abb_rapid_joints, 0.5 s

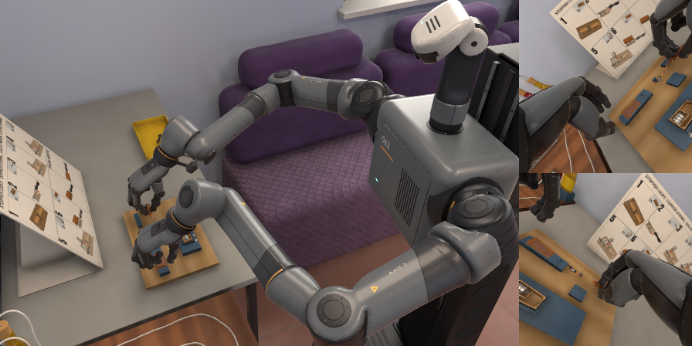R joints 48 68 -51 103 55 -54 38, 668 -251 68, 6 0 -100, 97 22 6, 5, tips 17 37 123, 25 58 124, 6 58 124, -14 43 56. L joints 68 28 -65 90 38 -76 70, 648 -58 80, 2 -4 -100, -99 11 -3, 29, tips 17 -24 123, 26 -70 125, 6 -69 125, -13 -40 67. Torso joints 515. Base. Camera 565 660 866, -16 -77 -62, -97 22 -2
T_ROB_R: MoveAbsJ [47.8,67.8,-50.8,103.0,54.7,-53.8,37.6], vmax, fine, tool0;
T_ROB_R: g_MoveTo 4.8;
T_ROB_R: Set_thumb [16.9,36.6,123.5];
T_ROB_R: Set_index [24.5,58.1,124.2];
T_ROB_R: Set_middle [5.6,57.6,124.2];
T_ROB_R: Set_ring [-13.6,43.2,55.9];
T_ROB_L: MoveAbsJ [67.9,28.0,-64.8,90.4,37.7,-76.3,69.8], vmax, fine, tool0;
T_ROB_L: g_MoveTo 28.7;
T_ROB_L: Set_thumb [16.9,-24.3,123.4];
T_ROB_L: Set_index [25.6,-69.7,124.6];
T_ROB_L: Set_middle [5.6,-69.4,124.7];
T_ROB_L: Set_ring [-13.1,-40.3,66.6];
Set_torso [515.1];
Set_base [0.0,0.0,0.0];

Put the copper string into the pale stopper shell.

T_ROB_R: MoveAbsJ [42.1,74.7,-50.5,119.7,47.6,-57.1,48.6], vmax, fine, tool0;
T_ROB_R: g_MoveTo 0.0;
T_ROB_R: Set_thumb [17.9,45.0,121.1];
T_ROB_R: Set_index [24.5,53.8,122.8];
T_ROB_R: Set_middle [5.6,53.4,122.5];
T_ROB_R: Set_ring [-13.4,43.3,56.0];
T_ROB_L: MoveAbsJ [67.9,27.9,-64.8,90.4,37.7,-76.3,69.7], vmax, fine, tool0;
T_ROB_L: g_MoveTo 28.2;
T_ROB_L: Set_thumb [17.0,-24.4,123.4];
T_ROB_L: Set_index [26.0,-69.7,124.6];
T_ROB_L: Set_middle [5.6,-68.7,124.8];
T_ROB_L: Set_ring [-13.2,-40.3,66.7];
